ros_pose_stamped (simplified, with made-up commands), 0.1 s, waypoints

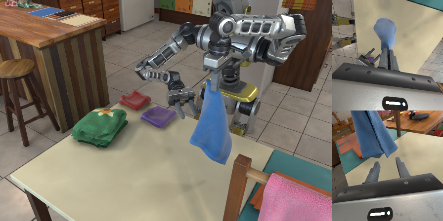R 474 47 1010, 54 78 -31, 82 -57 0, 45. L 518 164 1195, 0 0 -100, 100 2 0, 4. Base. Camera 1286 509 1659, -68 -48 -56, -58 81 1
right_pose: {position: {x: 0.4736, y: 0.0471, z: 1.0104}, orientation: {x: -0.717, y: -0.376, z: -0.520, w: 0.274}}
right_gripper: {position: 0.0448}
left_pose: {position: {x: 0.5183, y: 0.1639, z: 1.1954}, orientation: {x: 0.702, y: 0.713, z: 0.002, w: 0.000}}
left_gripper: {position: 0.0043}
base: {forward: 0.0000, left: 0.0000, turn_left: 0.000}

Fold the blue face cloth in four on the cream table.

right_pose: {position: {x: 0.4829, y: 0.0599, z: 1.0054}, orientation: {x: -0.716, y: -0.377, z: -0.520, w: 0.273}}
left_pose: {position: {x: 0.5179, y: 0.1636, z: 1.1946}, orientation: {x: 0.701, y: 0.713, z: 0.001, w: 0.000}}
left_gripper: {position: 0.0000}
base: {forward: -0.0005, left: 0.0000, turn_left: 0.000}
